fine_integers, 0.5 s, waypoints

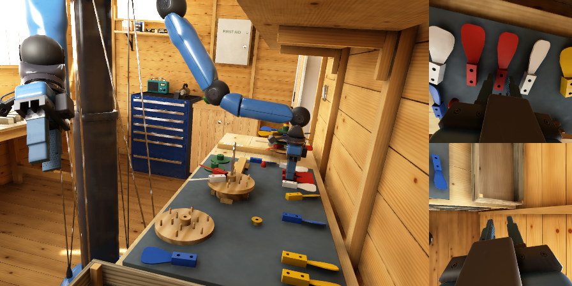R 506 -371 255, 64 -23 -73, 52 -57 64, 30. L 544 443 40, -1 0 -100, 51 -86 0, 31. Base. Camera 1003 -512 432, -64 72 -27, 73 68 8
50554,-37054,25526,22998,10444,7091,2972,54379,44347,4024,-30291,-8243,122,3087,0,0,0

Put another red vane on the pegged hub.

50556,-37048,25524,22998,10445,7090,2972,54364,44374,2838,-30278,-8235,91,0,7,-8,0
